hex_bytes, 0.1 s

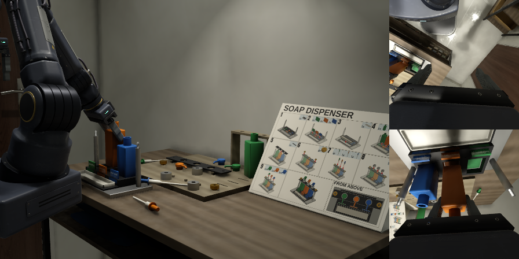R -255 258 1452, 44 82 36, -63 0 77, 49. L -642 69 1445, 0 100 0, -93 0 37, 110. Base. Camera 1192, 0 16 99, 100 0 0

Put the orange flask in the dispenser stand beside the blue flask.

806802816800800800984800800800800800800000800800800
